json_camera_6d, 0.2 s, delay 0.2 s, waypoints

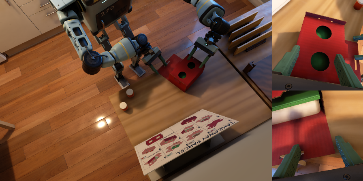R 150 -135 1157, 63 71 31, -69 70 -21, 67. L 318 -154 1031, -45 78 44, -72 -61 34, 67. Base. Camera 1038, -11 -39 -91
{"right": {"position": [0.150, -0.135, 1.157], "rotation": [0.367, 0.084, -0.927, -0.687, 0.696, -0.209], "gripper": 0.067}, "left": {"position": [0.318, -0.154, 1.031], "rotation": [-0.534, 0.164, -0.829, -0.716, -0.609, 0.340], "gripper": 0.067}, "base": [0.000, 0.000, 0.000]}

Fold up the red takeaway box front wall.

{"right": {"position": [0.151, -0.133, 1.159], "rotation": [0.369, 0.089, -0.925, -0.686, 0.697, -0.207], "gripper": 0.053}, "left": {"position": [0.317, -0.152, 1.032], "rotation": [-0.533, 0.165, -0.830, -0.718, -0.607, 0.341], "gripper": 0.067}, "base": [0.001, 0.000, 0.000]}
